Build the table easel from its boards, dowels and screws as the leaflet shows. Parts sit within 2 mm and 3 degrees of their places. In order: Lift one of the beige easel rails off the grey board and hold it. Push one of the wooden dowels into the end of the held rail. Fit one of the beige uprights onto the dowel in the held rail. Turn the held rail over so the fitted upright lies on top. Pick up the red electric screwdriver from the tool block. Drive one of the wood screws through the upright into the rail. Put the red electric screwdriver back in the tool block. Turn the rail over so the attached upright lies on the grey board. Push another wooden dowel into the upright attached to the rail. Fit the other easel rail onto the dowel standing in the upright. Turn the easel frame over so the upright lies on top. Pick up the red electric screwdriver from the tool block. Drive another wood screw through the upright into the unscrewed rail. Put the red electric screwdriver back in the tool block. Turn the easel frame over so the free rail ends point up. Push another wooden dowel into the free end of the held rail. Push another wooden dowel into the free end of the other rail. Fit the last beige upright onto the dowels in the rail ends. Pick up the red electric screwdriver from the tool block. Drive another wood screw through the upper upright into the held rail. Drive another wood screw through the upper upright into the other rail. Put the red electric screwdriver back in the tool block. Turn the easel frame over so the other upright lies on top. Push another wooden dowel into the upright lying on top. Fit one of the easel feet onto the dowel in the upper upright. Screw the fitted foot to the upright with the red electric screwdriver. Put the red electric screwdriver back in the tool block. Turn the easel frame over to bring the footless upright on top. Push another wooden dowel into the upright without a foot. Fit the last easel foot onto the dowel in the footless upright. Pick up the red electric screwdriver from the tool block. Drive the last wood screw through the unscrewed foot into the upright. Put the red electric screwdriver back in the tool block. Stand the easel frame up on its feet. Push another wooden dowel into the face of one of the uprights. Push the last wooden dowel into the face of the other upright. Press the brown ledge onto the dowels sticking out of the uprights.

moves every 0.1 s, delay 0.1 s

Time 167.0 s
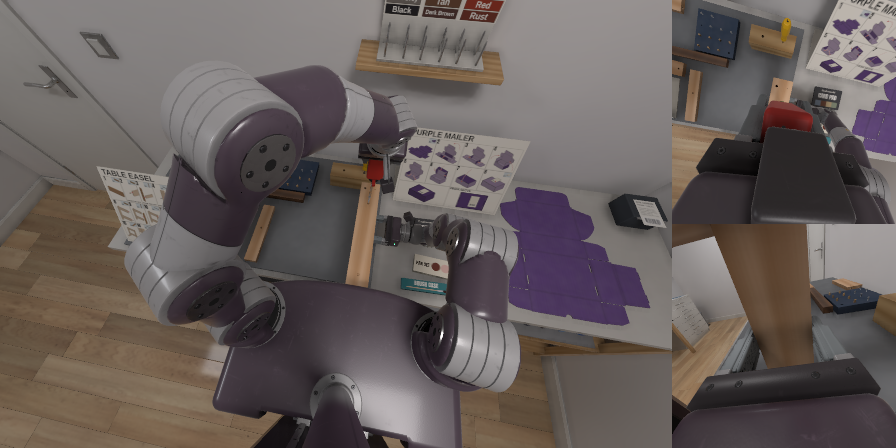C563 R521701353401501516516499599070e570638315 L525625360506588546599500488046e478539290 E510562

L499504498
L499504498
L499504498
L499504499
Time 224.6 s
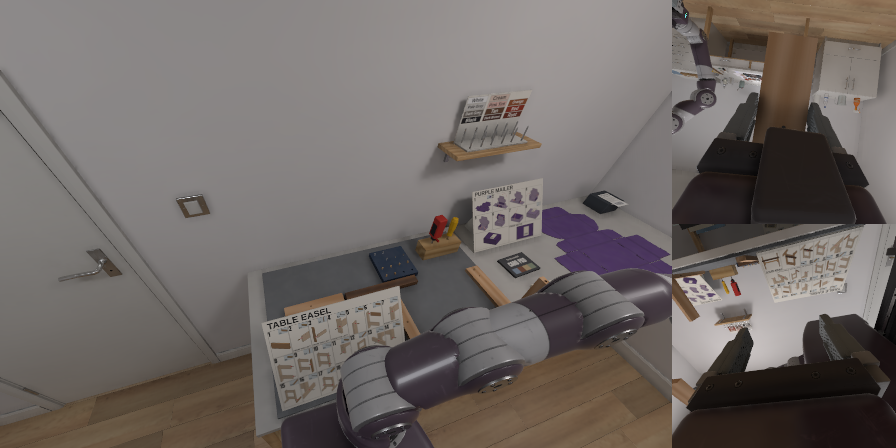C542 R566703217474499597403500474094e592637151 L661634267514562422599500517070e586583300 E575542

B500481500
B502494502
B508497510
B515494521
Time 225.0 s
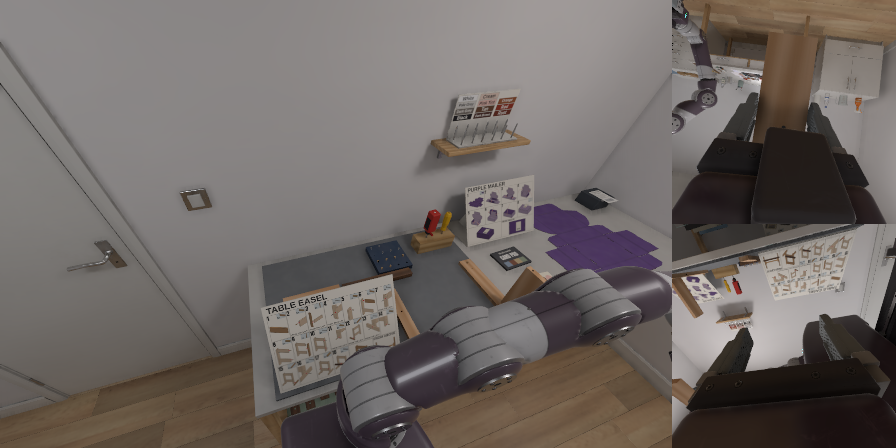C542 R566702217474500597403500474094e595636150 L661633268514561422598499517070e588583299 E575542

R503501497500500500500 B523489532
R503501495 B531484542
B538481551
B544479559
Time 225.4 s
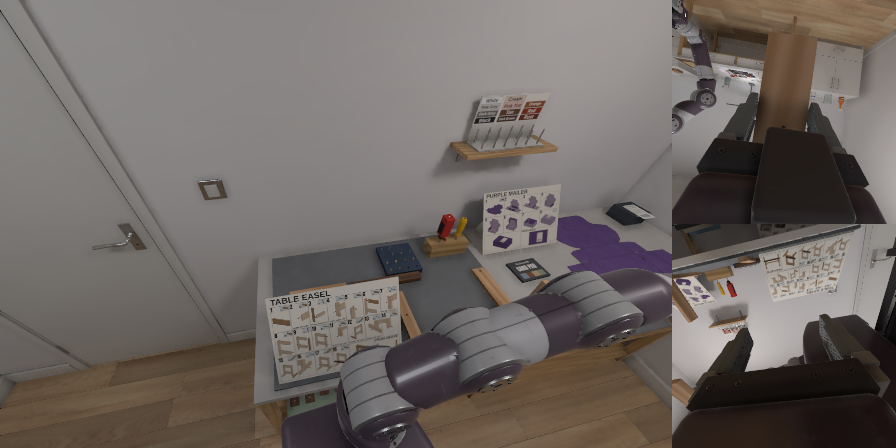C542 R566703217474500597403500474094e594637151 L661633268514561422599499517070e587584299 E575542

B548477566
B551476570
B555475575
B556474576
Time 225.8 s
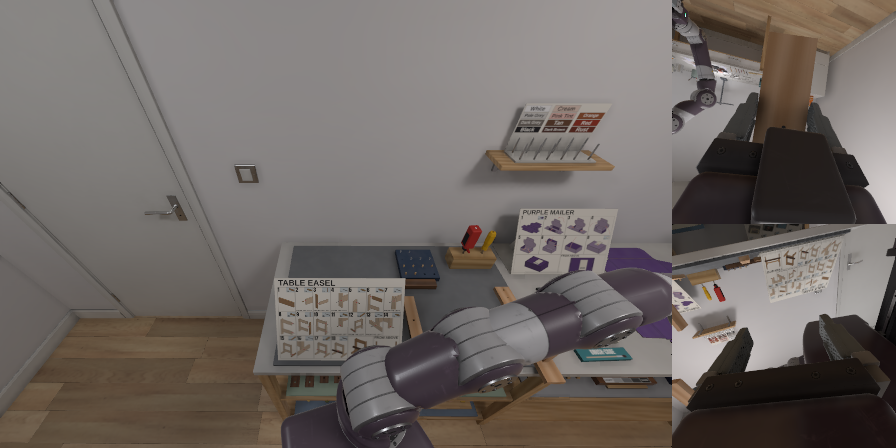C542 R566703216474500597403500474094e594637150 L661633267514561422598500517070e587584299 E575542

B557474576
B555475574
B554475573
B549477567
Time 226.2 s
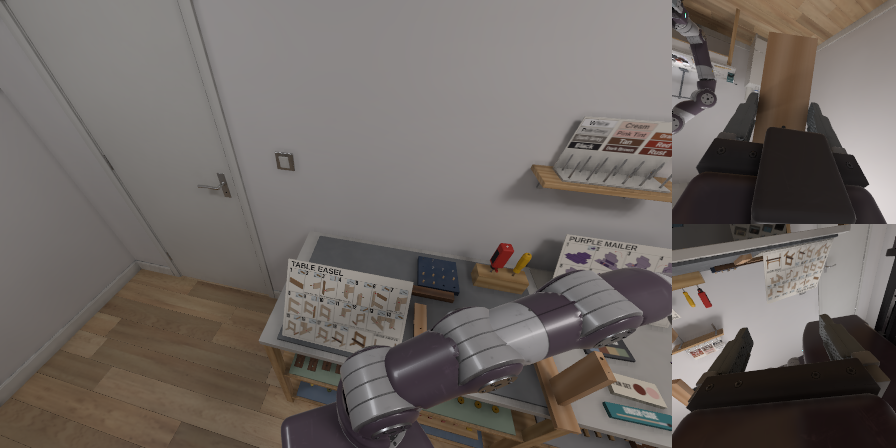C542 R565703217474500597403500474094e593637151 L661634268514561422598500517070e586583299 E575542

B544479560
B539482553
B533484544
B525487535
